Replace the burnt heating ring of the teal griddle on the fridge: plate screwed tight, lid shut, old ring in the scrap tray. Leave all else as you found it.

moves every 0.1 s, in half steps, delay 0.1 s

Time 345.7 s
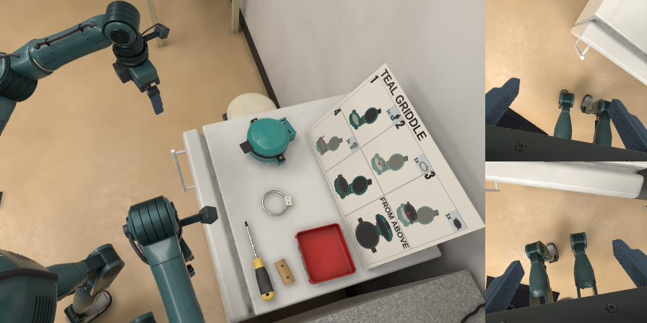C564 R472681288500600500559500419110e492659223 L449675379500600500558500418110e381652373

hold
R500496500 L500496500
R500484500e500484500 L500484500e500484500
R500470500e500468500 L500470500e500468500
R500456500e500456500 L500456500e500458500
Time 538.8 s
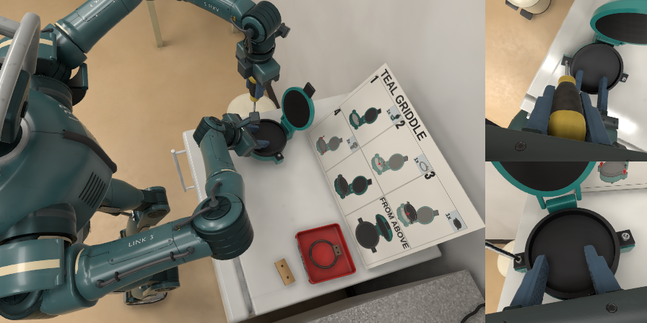C564 R521712374562569537551500414045e498637288 L515678387500600500530500405029e453631430

L502496504502522501500
L503494502502458501500e501486494
L504496498502410501500
L507500497500386500500
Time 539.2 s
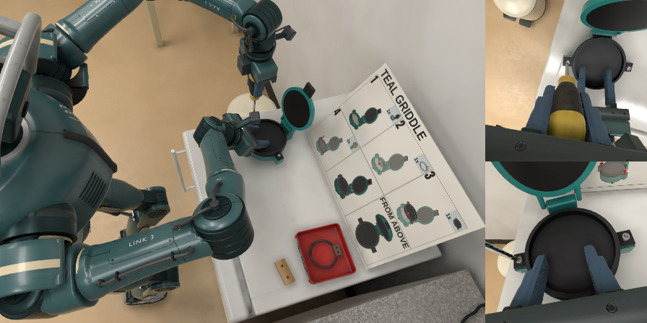C564 R521712374562569537551500414045e498637288 L515677387499600500554501416029e453630429

L508500495500380500500
L509500496500380500500
L508502498500380500500e500484493
L509502501498380499500
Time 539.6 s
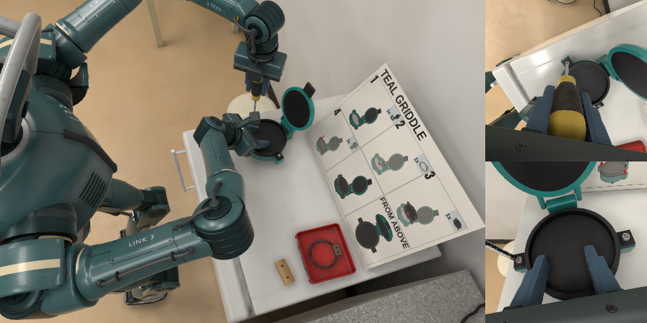C564 R521712374562569537551500414045e498637288 L516678386499600501599501487029e454628428

L508500503499380497500
L508500503500380500500
L507502504500380500500e500484493
L507502507500378500500e500482493
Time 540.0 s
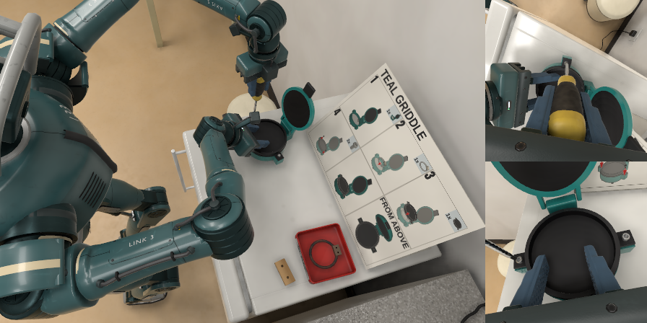C564 R521712374562569537551500414045e498637288 L517677387500600501574500567029e454625427

L506500506498378499500e498484496
L505500508498380499500e497488498
L502500508500380500500e495486497
L500502507499380502500
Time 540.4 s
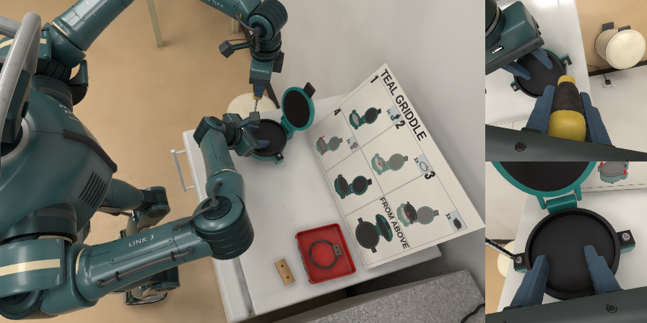C564 R521712374562569537551500414045e498637288 L518677388500600500496500600029e453622426

L500502507500380500500
L499500506500380500500
L497502505500380500500e492480497
L497502505499380502500
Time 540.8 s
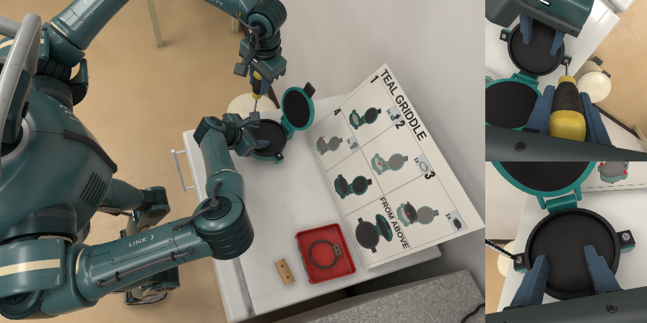C564 R521712374562569537551500414045e498637288 L517677389500600501421499562029e452619426

L496500502498380499500
L494500501498378499500
L494502501500386500500e493478493
L499510502499428502500
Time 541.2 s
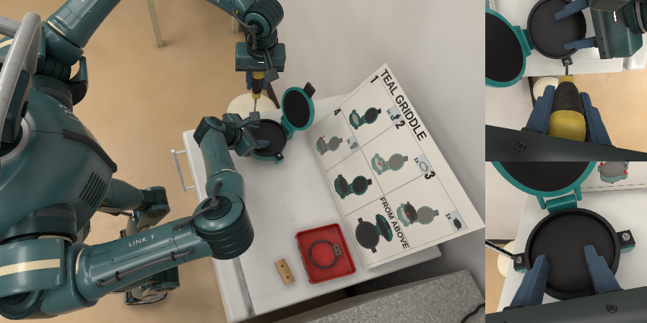C564 R521712374562569537551500414045e498637288 L516678389500600501403500474029e450615425

L500516500499472502500
hold
L503516499
R499522497
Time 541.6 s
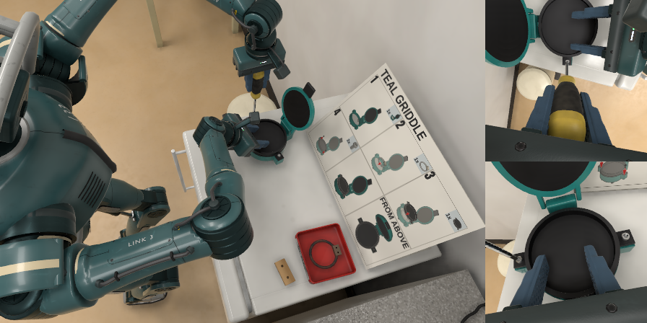C564 R521712374562569537551500414045e498637288 L516678389500600501405500469029e450614425

hold
L502514501
L502508501
L502500501
L502498501
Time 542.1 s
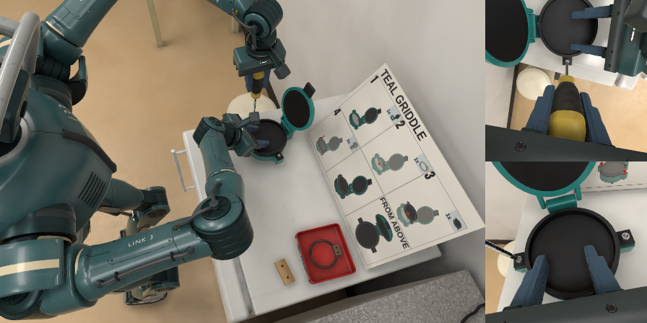C564 R521712374562569537551500414045e498637288 L516678389500600501405500469029e450614425

hold
R499520497 L503502499
L503506499
L502510501
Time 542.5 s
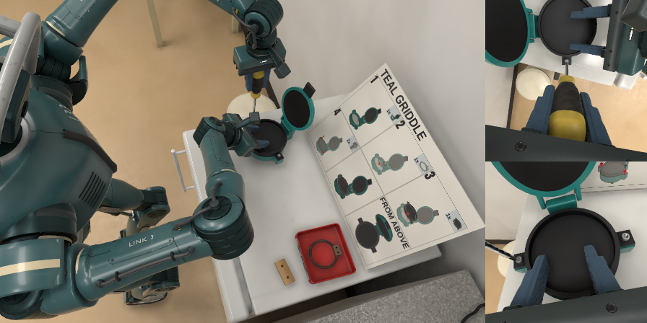C564 R521712374562569537551500414045e498637288 L516678389500600500405500469029e450614425

L502512501
L501512503
hold
hold
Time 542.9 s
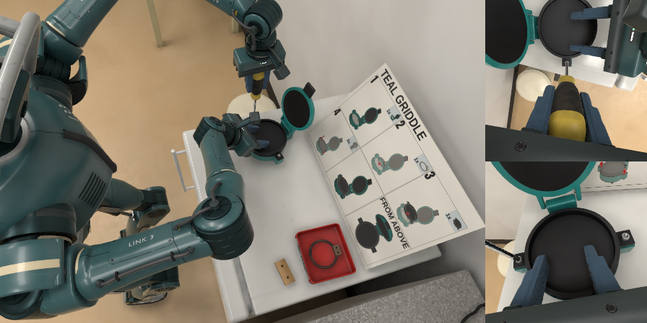C564 R521712374562569537551500414045e498637288 L516678389500600500405500469029e450615425

L505508503502548501500
L508508503502596501500
L508508503502620501500
L508508503502622501500
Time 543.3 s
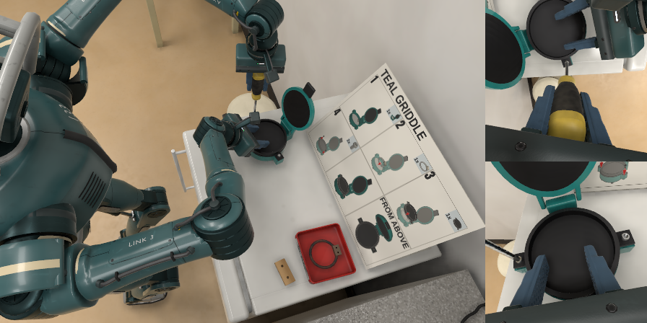C564 R521712374562569537551500414045e498637288 L517678389500600500403500523029e451618426

L507508500502622501500e506516501
L506508499502622501500e507514500
L504508498502622501500e510516499
L504508498502622501500e508518503
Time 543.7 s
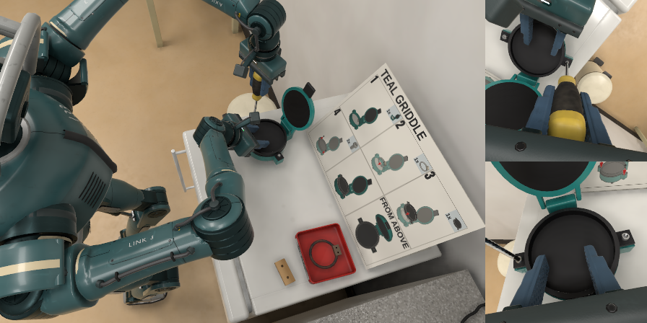C564 R521712374562569537551500414045e498637288 L518678388501600500464500593029e452621426

L502508497502622501500e508518503
L501508498502622501500e506516501
L499508497503622502500
L498508499503622502500
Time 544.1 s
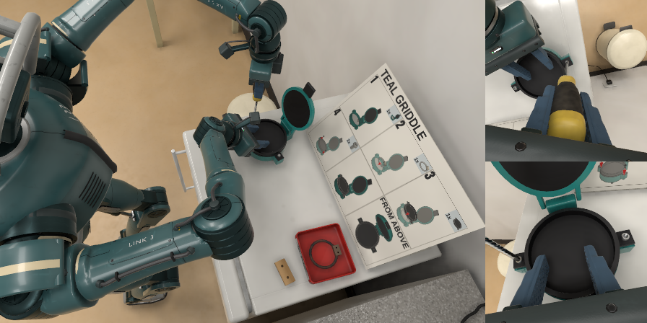C564 R521712374562569537551500414045e498637288 L518678387501600500539500592029e453624427

L497508498503622502500
L496508500502622501500
L494508501502622501500
L495508504502622501500e500508504
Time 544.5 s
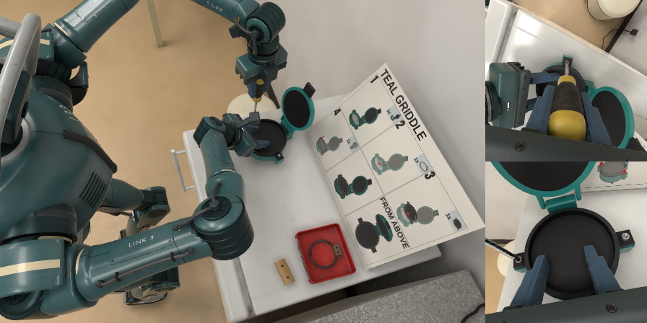C564 R521712374562569537551500414045e498637288 L517678386501600499595500530029e454627428

L495508504503622502500
L494508506504620500500
L496508507503620499500
L496508510502622501500
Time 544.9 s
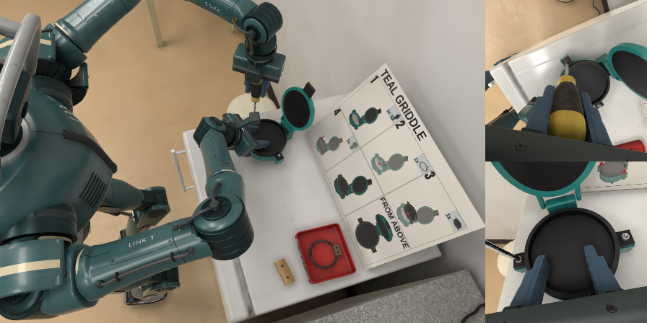C564 R521712373562569537551500414045e498637288 L515678386501600499585499447029e453629429

L499508509503622502500
L499508509503614502500e498504503
L499500509502574501500e499498502
L501494506502522501500
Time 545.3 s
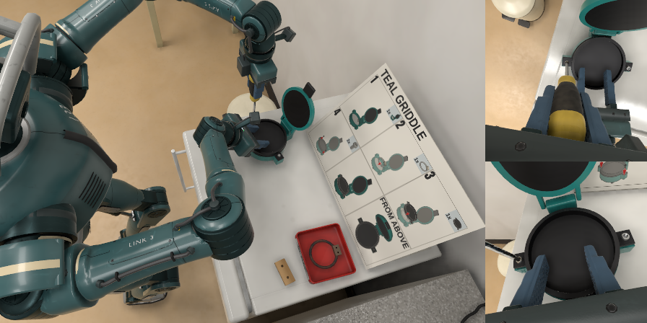C564 R521712374562569537551500414045e498637288 L515678387500600499527499404029e453631430

L503492502502458501500
L504496498502408501500
L506500494500384500500
L508502495500380500500e503486492
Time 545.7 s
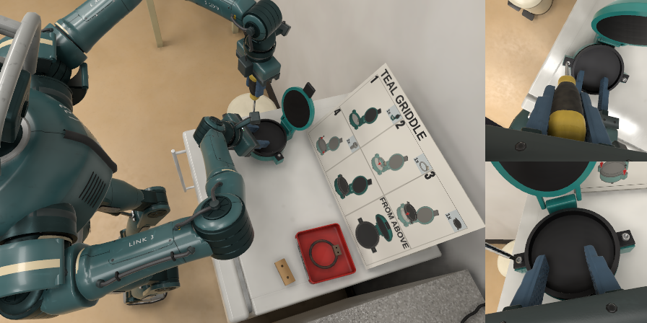C564 R521712374562569537551500414045e498637288 L515677387500600501571501430029e454629429

L508500498500380500500e500484493
L508500498498380499500
L509502501498380499500
L511502502500380500500
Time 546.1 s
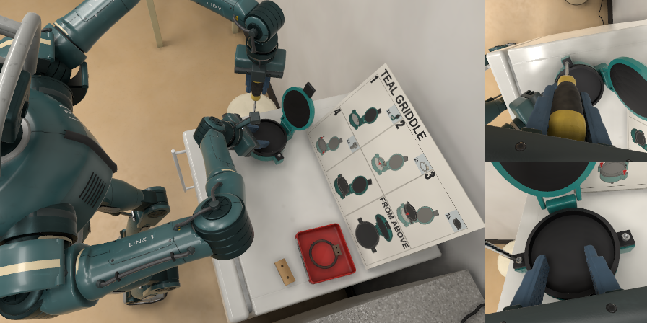C564 R521712374562569537551500414045e498637288 L516677386500600500600500509029e454627428

L510500504500380500500e500484493
L507500504500380500500e497480493
L506500506498380499500e498486496
L506502506498380499500e498488496
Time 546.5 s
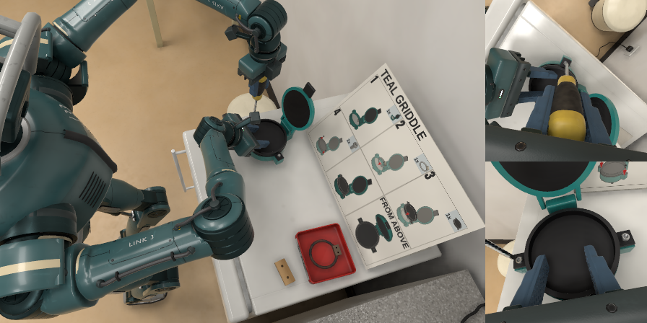C564 R521712374562569537551500414045e498637288 L518677387500600500558500582029e454624427

L505502508500380500500e495486497
L503500507500380500500e495484497
L500500507500378500500
L499502509499378502500
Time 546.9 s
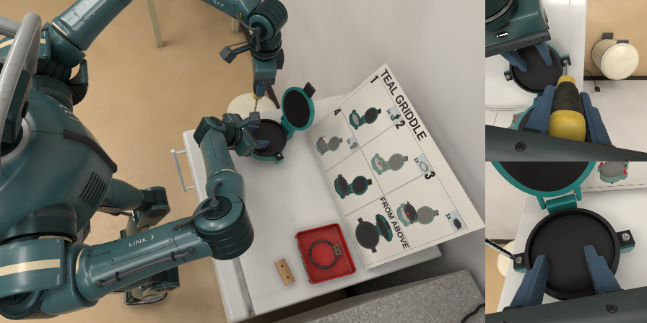C564 R521712374562569537551500414045e498637288 L518677388500600501475499597029e453621426

L499502506497380501500
L497502505500380500500e490480496
L495500504500380500500
L496500502500380500500
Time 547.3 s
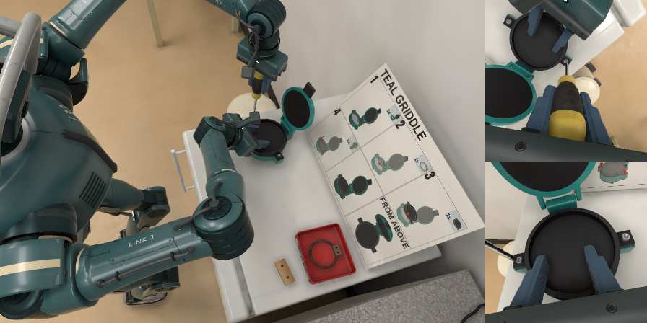C564 R521712374562569537551500414045e498637288 L517677389500600501410500543029e451617425

L496502502499380502500
L496502500500388500500e493478493
L497502501500428500500
L500504500500472500500
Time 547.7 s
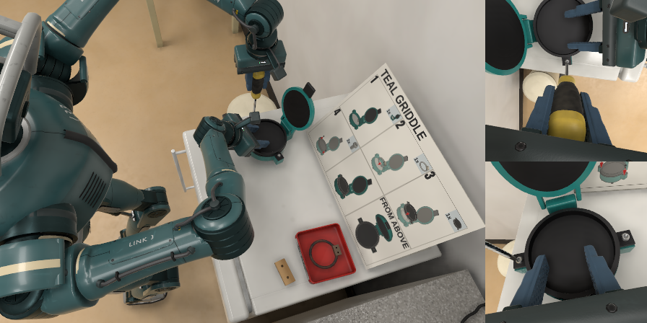C564 R521712374562569537551500414045e498637288 L516677389500600501405500470029e450614424

L502510501
L502514501
L501512503500500500500
hold
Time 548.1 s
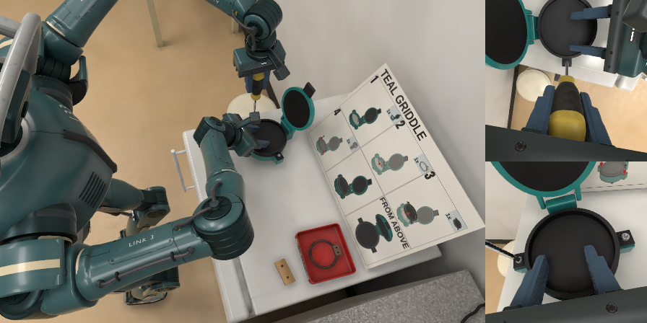C564 R521712374562569537551500414045e498637288 L516679389501600500405501469029e450614425

hold
hold
L505508503502548501500
L508508503502596501500
L510508504502620501500
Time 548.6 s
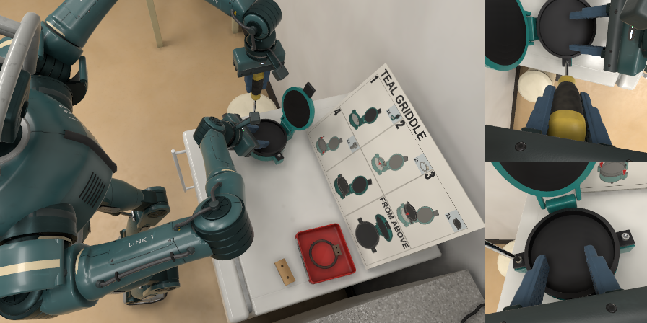C564 R521712374562569537551500414045e498637288 L516679389501600500400501491029e450616425

L508508503502622501500
L507508500502622501500e509516501
L506508499502622501500e508512498
L506508499503622502500
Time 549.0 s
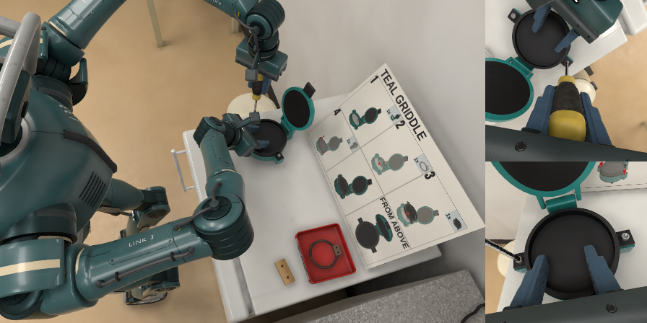C564 R521712374562569537551500414045e498637288 L518679389501600500436501577029e452620426

L504508498503622502500
L502508497502622501500
L501508498502622501500
L499508497502622501500
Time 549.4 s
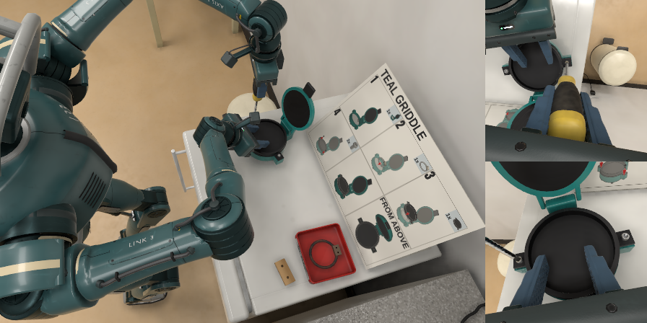C564 R521712374562569537551500414045e498637288 L518679387501600500517500598029e453623427

L498508499503622502500e503512502
L497510498503622502500e504510500
L496510500503622502500e503512502
L494510501503624502500e502514504
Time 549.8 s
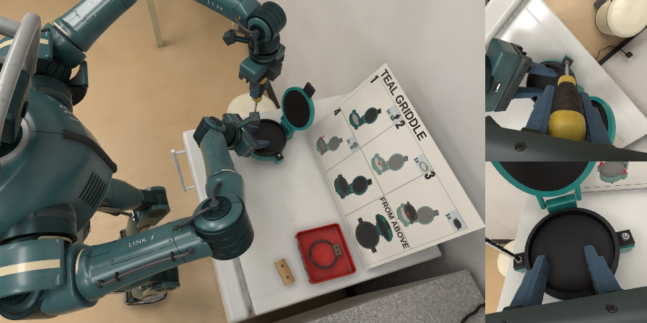C564 R521712373562569537551500414045e498637288 L517679386500600500580500559029e454626427

L495510504502622501500e501514506
L494510506502622501500
L494510506502622501500
L496510507503622502500
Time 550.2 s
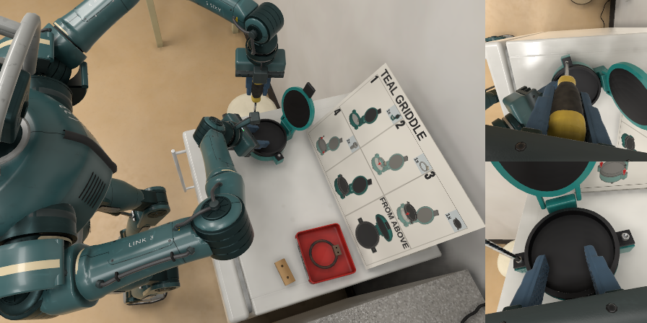C564 R521712373562569537551500414045e498637288 L516679386501600499597499477029e453628429

L497510508503622502500
L496510510503622502500e500510504
L498508511502614501500e497506505
L499502509502574501500
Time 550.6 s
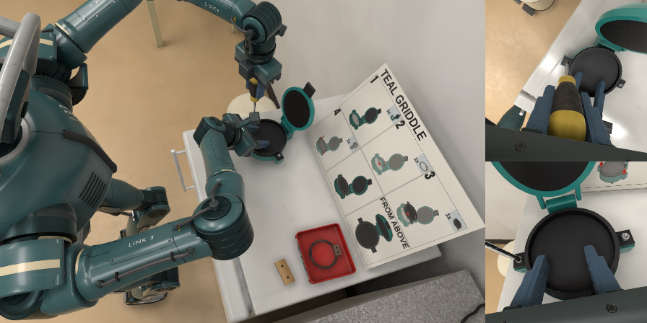C564 R521712373562569537551500414045e498637288 L515679387500600499537499407029e453630430

L501494506502522501500
L502492501502458501500
L504494498502408501500
L508500495500386500500
